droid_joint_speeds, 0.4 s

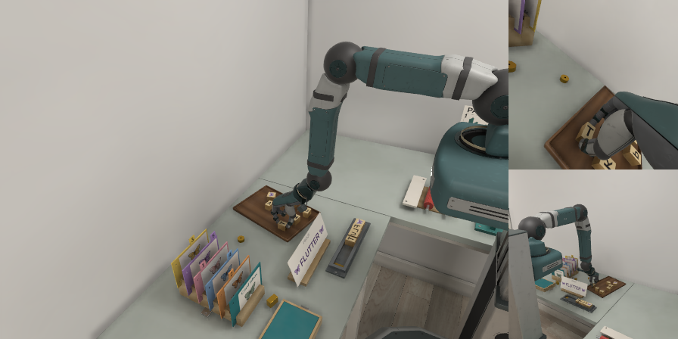R joints 0 77 101 -35 7, 565 18 30, 1 7 -100, 100 -9 0, 14, tips 15 26 124, 15 67 125, 6 43 72. Torso joints 868. Camera 146 840 847, 45 -71 -54, -86 -50 -6

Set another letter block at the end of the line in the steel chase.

[0.00, -0.18, 0.21, -0.10, 0.00, 1.00, 0.000, 0.003, 0.000, 0.000, -0.003, 0.000, 0.000, 0.000, -0.007, 0.000]
